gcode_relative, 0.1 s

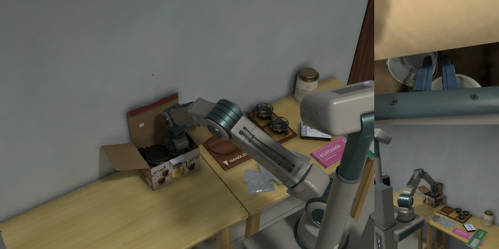R 680 163 805, 9 -8 -99, -99 9 -9, 12. Base. Camera -489 733 2214, 64 -33 -70, -49 -87 -3

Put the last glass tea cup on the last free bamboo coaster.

G91 G1 X0.1 Y0.1 Z0.6 A0.0 B0.0 C0.0 S0.2
